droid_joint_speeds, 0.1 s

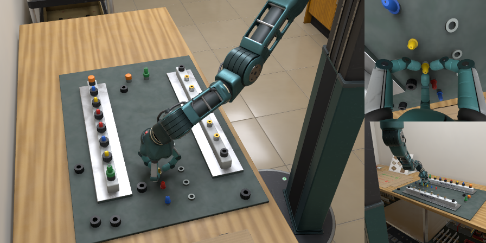R joints -43 44 42 -40 -82 -93, 514 313 880, 0 0 -100, -78 63 0, 23, tips 0 -19 136, 17 10 136, -17 10 136. Torso joints 751. Base. Camera 468 1140 1804, -2 -75 -66, -100 3 0

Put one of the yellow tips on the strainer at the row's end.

[0.00, 0.00, 0.00, 0.00, 0.00, 0.00, 0.90, 0.000, 0.000, 0.000, 0.000, 0.000, 0.000, 0.000, 0.000, 0.000, 0.000, 0.000, 0.000, 0.00]
